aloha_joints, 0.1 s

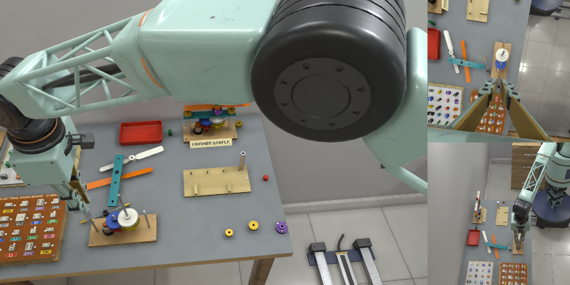R joints 55 60 58 0 62 156, 617 -833 171, 0 0 -100, 50 86 0, 12. Torso joints 154. Base. Camera 600 -331 879, -37 -51 -78, -81 58 1
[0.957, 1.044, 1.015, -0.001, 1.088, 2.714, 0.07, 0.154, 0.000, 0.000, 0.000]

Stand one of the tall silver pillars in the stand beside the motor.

[0.957, 1.049, 1.027, 0.000, 1.065, 2.713, 0.00, 0.155, 0.000, 0.000, 0.000]
